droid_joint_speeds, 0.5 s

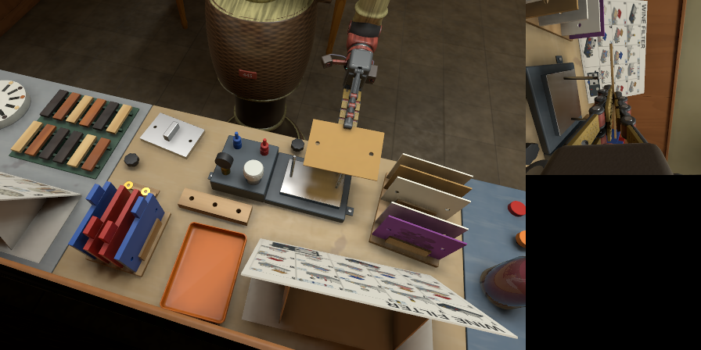R joints -63 25 40 115 63 -77 -89, 463 322 195, 97 0 -22, 22 -2 97, 3. Torso joints 285. Base. Camera 983 227 785, -49 -10 -87, -23 97 2

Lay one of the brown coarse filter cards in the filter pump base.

[0.15, 0.34, 0.21, -0.24, -0.09, -0.52, 0.24, 1.00, 0.000, 0.000, 0.000, 0.000]
